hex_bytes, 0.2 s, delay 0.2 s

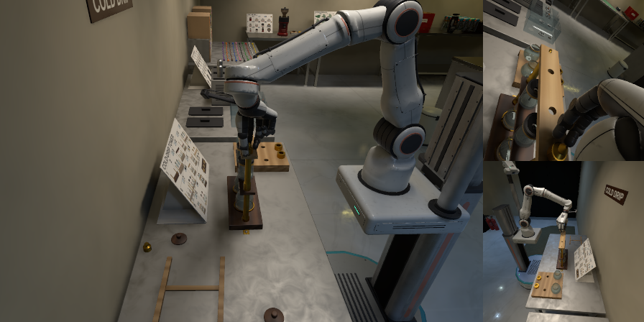R 39 488 879, 0 100 -1, 38 1 93, 37, tips 22 38 176, 34 95 178, 9 96 178, -14 57 94, -30 55 85. Base. Camera 840, 2 53 85, 100 -3 0

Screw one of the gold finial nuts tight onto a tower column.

7EE7FE7FB7FE7F7301BC2800800800800800800800800800800800800800800800800800800
